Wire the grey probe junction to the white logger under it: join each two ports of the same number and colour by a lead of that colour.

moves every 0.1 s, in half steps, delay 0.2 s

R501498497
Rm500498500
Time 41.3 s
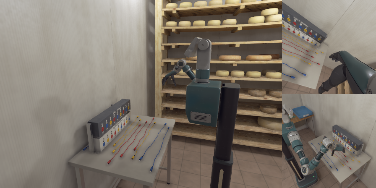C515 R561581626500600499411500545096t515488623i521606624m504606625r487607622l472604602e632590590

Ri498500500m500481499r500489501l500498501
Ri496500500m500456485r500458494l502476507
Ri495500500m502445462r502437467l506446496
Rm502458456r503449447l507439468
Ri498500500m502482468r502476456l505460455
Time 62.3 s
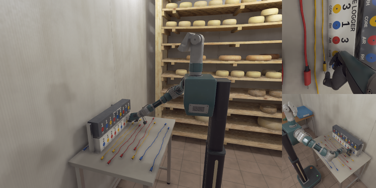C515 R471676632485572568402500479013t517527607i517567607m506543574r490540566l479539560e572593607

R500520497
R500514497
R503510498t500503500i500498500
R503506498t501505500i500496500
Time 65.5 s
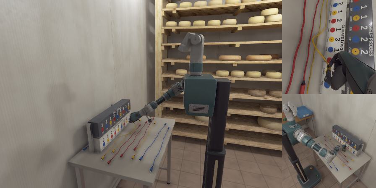C515 R472665607463571559415500447002t517534606i519558608m506544564r490542558l479541552e578586611

R493506409499460498500
R491506410498460501500
R489508417498460501500
R482510431500460500500
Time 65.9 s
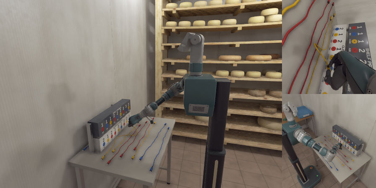C515 R470666587448572546434500425002t518534606i518558608m506545565r490542557l479541552e576586611

R471516457500462500500
R460520482499466498500
R455520503499474498500
R455516510500484500500l500500501
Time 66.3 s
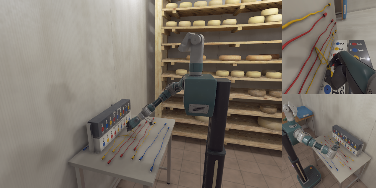C515 R465669575437571529458500409002t518534606i518558608m506545565r490542557l479541552e567585610

R467510509500492500500
R479502505m500500501
R491500501r500500501
R497500500
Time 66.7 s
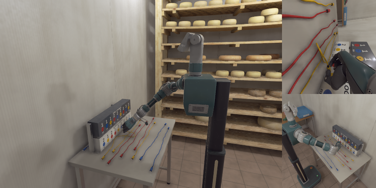C515 R456672576434572522468500405002t518534606i518558608m506545565r490542557l478541553e556584607

hold
hold
hold
hold
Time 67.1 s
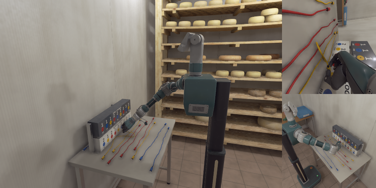C515 R455673577434572522468500405002t518534606i518558608m506544565r490542558l478541553e555584606

hold
R491496501500494500500
R482494506499488498500
R476494508499490498500
R478496507499492498500
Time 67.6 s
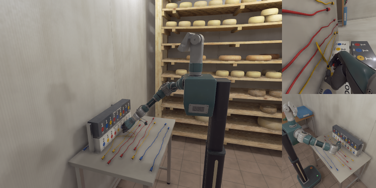C515 R455672577434572521470500405002t518534606i518558608m506544565r490542558l478541553e554584606

R484496505
R491496501
R496498501
R494498499
